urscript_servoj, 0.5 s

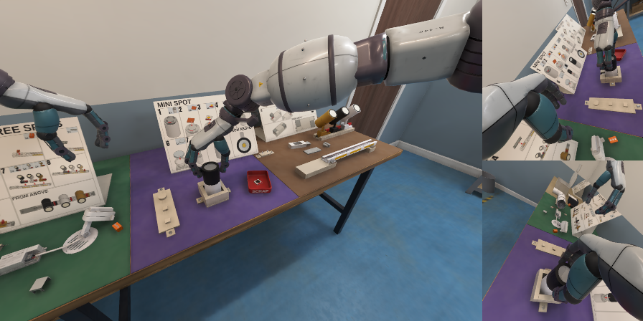R joints 152 33 -121 97 -40 45 128, 726 -1 923, 0 0 -100, -1 100 0, 54, tips 21 19 153, 34 94 154, 9 94 155. L joints 150 69 -101 107 100 -62 4, 728 313 1035, -1 0 -100, -81 58 0, 55, tips 22 -20 153, 33 -95 155, 9 -95 155. Torso joints 293. Base. Camera 261 -17 1261, 82 -15 -56, -18 -98 0
servoj([2.6519, 0.5715, -2.1187, 1.7010, -0.6923, 0.7803, 2.2380]) # right
rq_move(138) # right
set_thumb([0.021, 0.019, 0.153]) # right
set_index([0.034, 0.094, 0.154]) # right
set_middle([0.009, 0.094, 0.155]) # right
servoj([2.6263, 1.1976, -1.7629, 1.8722, 1.7538, -1.0869, 0.0618]) # left
rq_move(138) # left
set_thumb([0.022, -0.020, 0.153]) # left
set_index([0.033, -0.095, 0.155]) # left
set_middle([0.009, -0.095, 0.155]) # left
set_torso([0.293])
set_base([0.000, 0.000, 0.0000])

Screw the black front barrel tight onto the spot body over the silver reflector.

servoj([2.4459, 0.3712, -1.8884, 1.3303, -0.6511, 1.5799, 1.3084]) # right
rq_move(132) # right
set_index([0.034, 0.096, 0.154]) # right
set_middle([0.009, 0.096, 0.154]) # right
servoj([2.6283, 1.1970, -1.7615, 1.8717, 1.7552, -1.0895, 0.0622]) # left
set_index([0.034, -0.096, 0.154]) # left
set_middle([0.009, -0.096, 0.154]) # left
set_torso([0.291])
set_base([0.000, 0.000, -0.0004])
